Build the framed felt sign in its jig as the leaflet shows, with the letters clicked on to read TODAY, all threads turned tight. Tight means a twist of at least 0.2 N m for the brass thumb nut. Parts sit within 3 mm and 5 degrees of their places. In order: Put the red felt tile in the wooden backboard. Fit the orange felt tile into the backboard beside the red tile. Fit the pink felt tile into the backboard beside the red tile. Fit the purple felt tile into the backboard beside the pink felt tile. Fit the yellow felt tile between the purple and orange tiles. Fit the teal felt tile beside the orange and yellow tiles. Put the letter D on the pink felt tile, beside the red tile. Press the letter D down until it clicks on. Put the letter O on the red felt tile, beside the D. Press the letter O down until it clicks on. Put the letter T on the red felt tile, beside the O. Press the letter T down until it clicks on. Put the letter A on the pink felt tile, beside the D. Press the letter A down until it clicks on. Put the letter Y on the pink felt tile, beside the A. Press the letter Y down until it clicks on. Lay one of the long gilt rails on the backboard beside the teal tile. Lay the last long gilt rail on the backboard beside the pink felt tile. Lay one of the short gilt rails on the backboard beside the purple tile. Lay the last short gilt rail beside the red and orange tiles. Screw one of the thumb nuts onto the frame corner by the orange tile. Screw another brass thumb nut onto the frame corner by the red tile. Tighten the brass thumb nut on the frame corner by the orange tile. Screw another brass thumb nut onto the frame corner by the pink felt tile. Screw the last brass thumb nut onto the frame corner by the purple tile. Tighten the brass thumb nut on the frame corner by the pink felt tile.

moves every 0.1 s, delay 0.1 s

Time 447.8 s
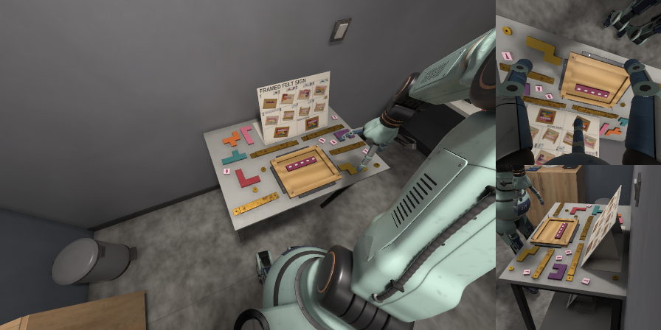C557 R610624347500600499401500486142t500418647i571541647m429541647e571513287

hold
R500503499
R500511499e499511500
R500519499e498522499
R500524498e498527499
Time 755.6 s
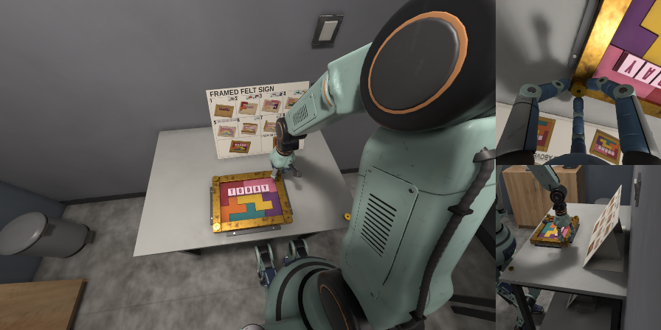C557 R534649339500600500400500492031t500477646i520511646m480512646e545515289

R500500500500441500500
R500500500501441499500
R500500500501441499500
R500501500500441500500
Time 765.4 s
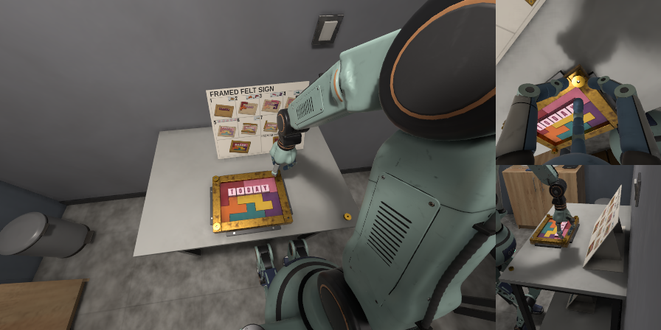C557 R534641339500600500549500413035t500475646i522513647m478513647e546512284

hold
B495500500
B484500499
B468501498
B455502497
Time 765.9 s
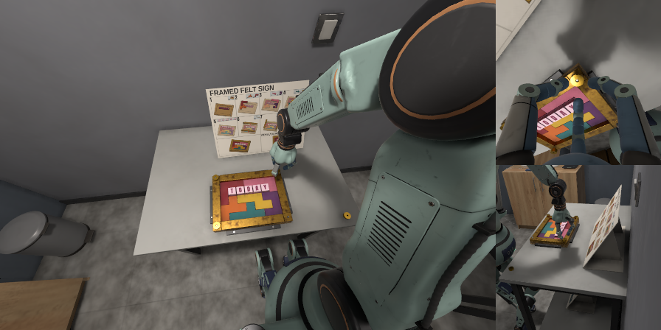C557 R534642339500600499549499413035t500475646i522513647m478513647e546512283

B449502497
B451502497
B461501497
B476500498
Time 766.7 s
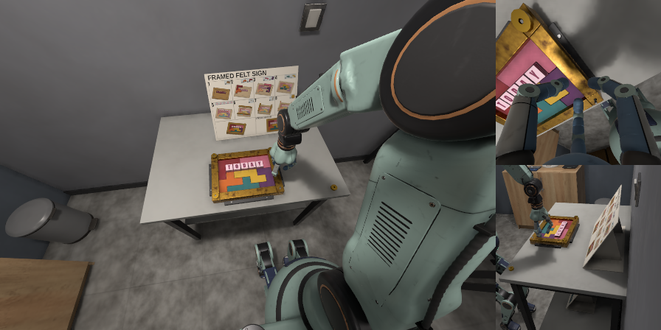C557 R534641339500600500549500413035t500475646i522513647m478513647e546512284

hold
hold
hold
R504494499500495500500t500499500i501501500
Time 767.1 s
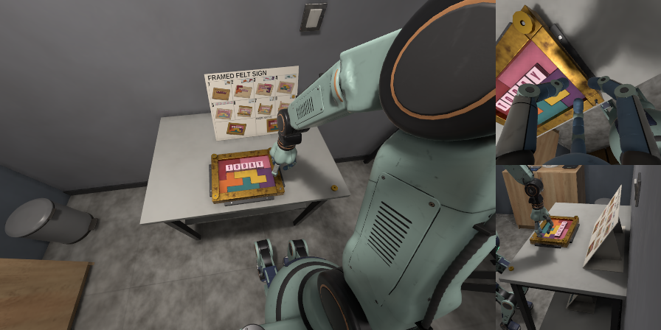C557 R534641339500600500549500413035t500475646i522513647m478513647e546512284

R509489498500488500500
R519488495500475500500
R528491493500463500500
R536494492500455500500
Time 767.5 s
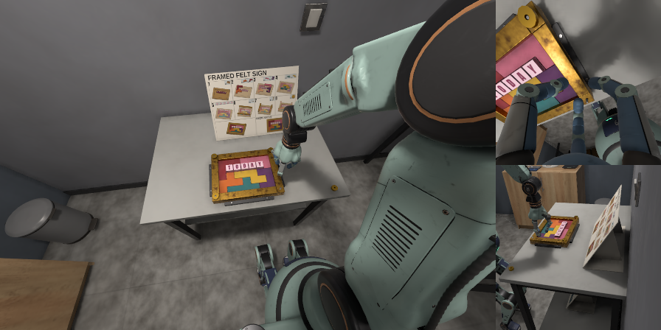C557 R538638338500600500566500425037t500474646i523513647m478513647e548510280

R542497490500449499500
R543499490500448499500
R544499489500447499500m499500500
R545499489500447499500
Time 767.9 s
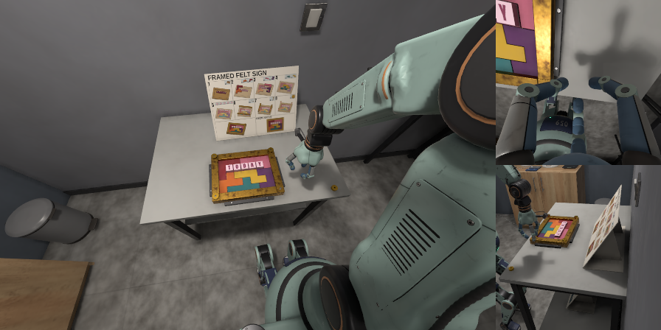C557 R558636333499600500600501499037t500474646i523514647m478513647e554508275

R544501489500447499500
R543502490500448499500
R543504491500448498500
R543509490500447498500
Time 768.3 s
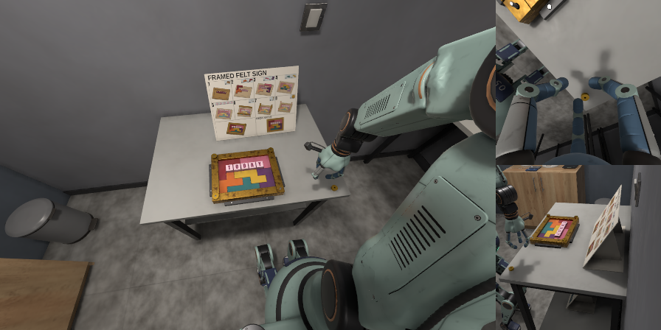C557 R574636329499600500578501563037t500474646i523514647m477513647e557508275

R540515491500448499500
R531521493500453499500
R520525496500461498500
R510523497500473498500
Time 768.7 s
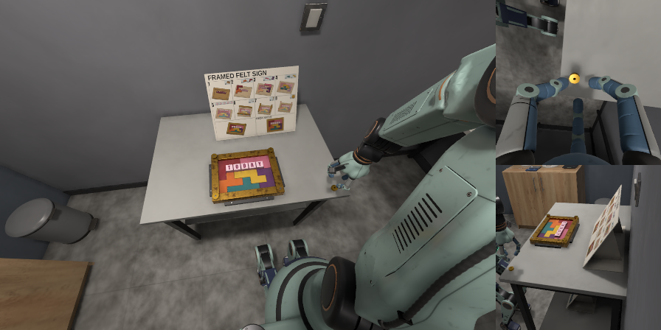C557 R591642325499600500513500599037t500474646i523514647m477513647e564510280

R504518499500486499500
R501510500
R500504500
R499500499500499500500
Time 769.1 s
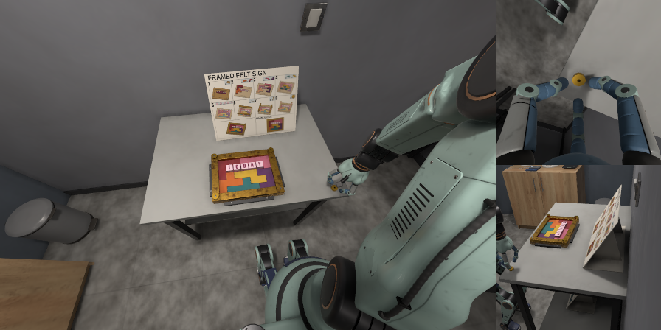C557 R594650324500600500486500599037t500474646i523514647m477513647e567514286

R500500500
R500500500
R500500500
hold
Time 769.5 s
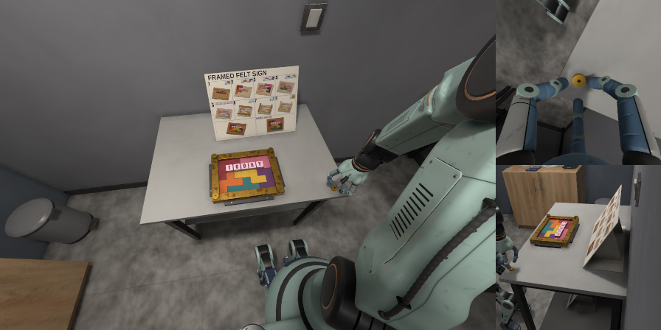C557 R594650324500600500485500599037t500474646i523514647m477513647e567514286

R500502500
R499507500
R498511500
R499514500
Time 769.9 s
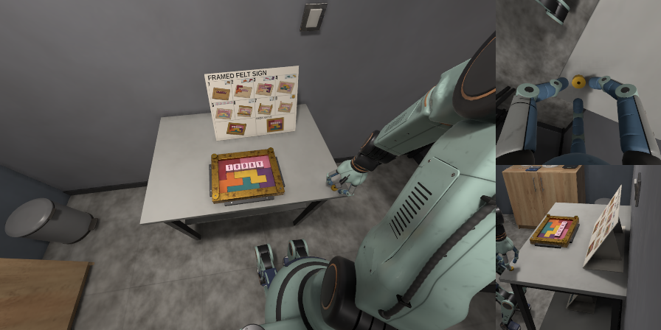C557 R594653324500600500485500599037t500474646i523514647m477513647e568515287

R500514500500501500500
R500512500
R500508500
hold
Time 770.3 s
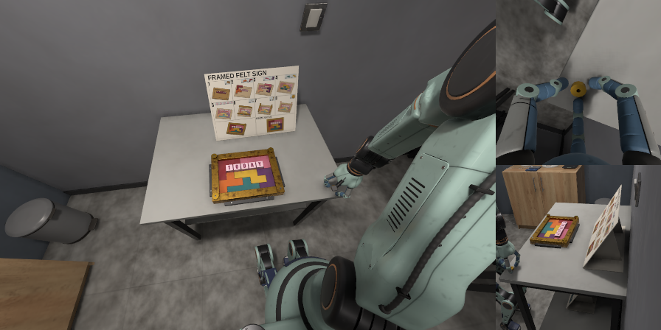C557 R593658324500600500486500599037t500474646i523514647m477513647e570518291

hold
hold
Rt500511500i490494500m511494500
hold
Rt500501500i497498499m503499499
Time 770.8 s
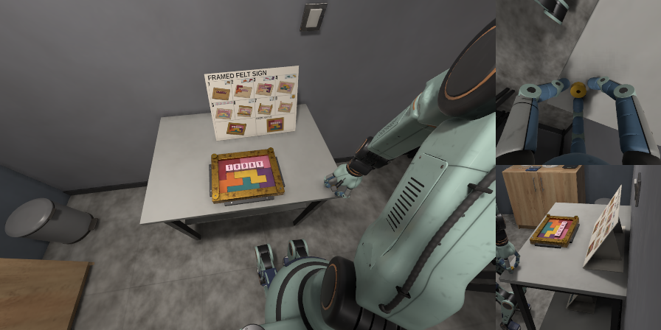C557 R594658324500600500486500599023t500481647i517510647m483510648e570518291

Rt500503498i494496496m506497496
Rt500506497i491495495m509495495
hold
R500496500500499500500
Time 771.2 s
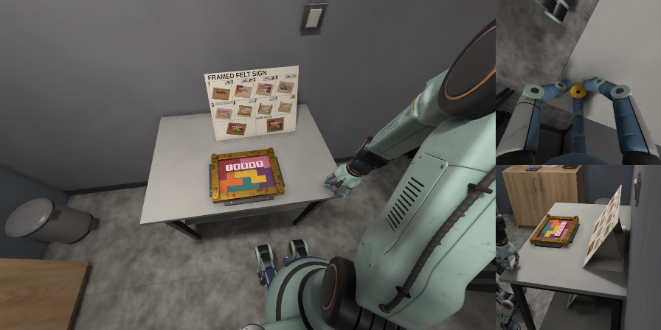C557 R593658324500600500486500599022t500481646i517509646m484509646e570518291

R500488500
R499479500500493500500
R497474500500484500500
R492470500500472499500
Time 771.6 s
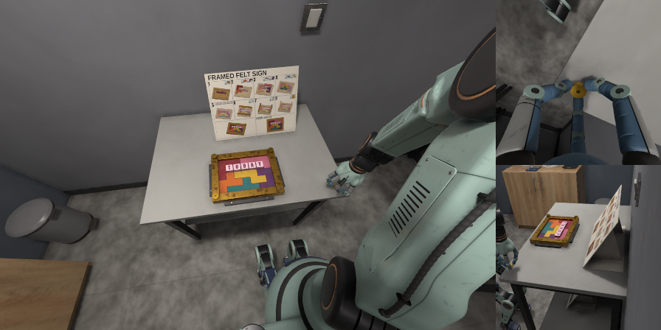C557 R593651324500600500478500598022t500481646i517509646m484509646e568515288

R485467499500460499500
R476469498499453500500
R468475498499449500500
R463483499500448500500
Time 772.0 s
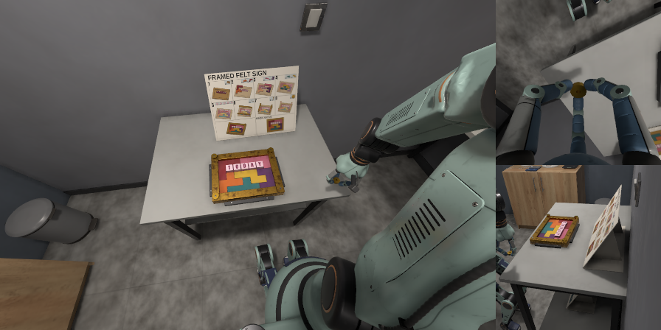C557 R585638324500600500425500566022t500481646i517509646m484509646e560508276

R460490498500449500500
R459496498499449500500
R458499498499449501500
R457500498500447501500
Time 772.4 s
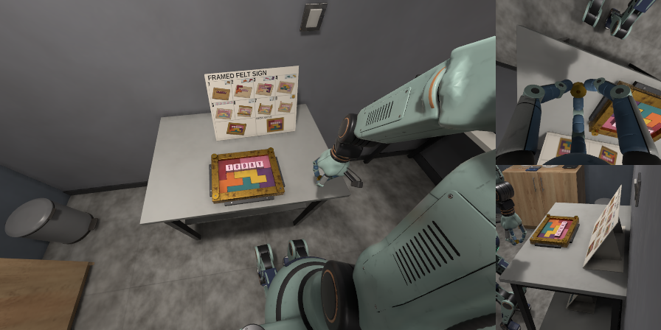C557 R567634323501600500400501492022t500481646i517509646m484509646e554505268

R458500497500449500500
R457501497500448500500
R458503498500447501500
R464505498499451501500
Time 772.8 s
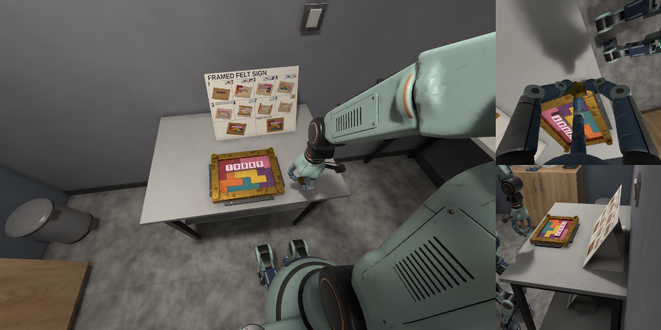C557 R547635322501600500444501417022t500481646i517509646m484509646e551505266

R468507498500454501500
R477509499500463501500
R486510499500476501500
R493510500500488501500
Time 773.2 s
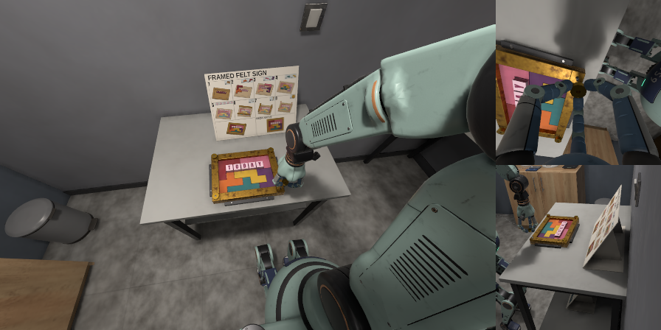C557 R537638321501600500493500400022t500481646i517509646m484509646e549506269

R498508500500495501500
R500505500
R500503500
hold
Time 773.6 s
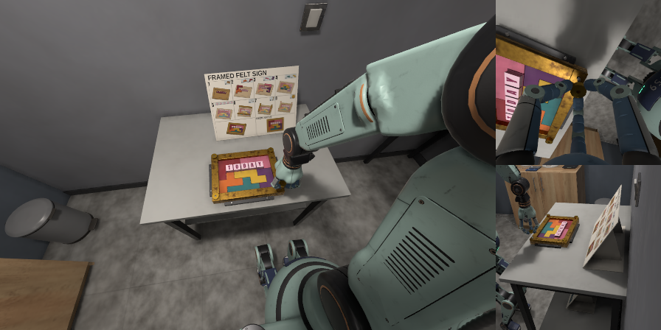C557 R535641321500600500501500400022t500481646i517509646m484509646e548507272

hold
hold
R500505499i491497497
R499510499
R499512499
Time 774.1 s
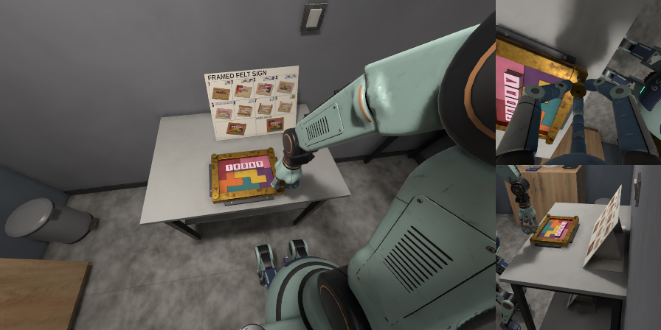C557 R535642321500600500501500400022t500481646i517509646m484509646e548507273

R500513500
R500511500
R500507500
R500503499
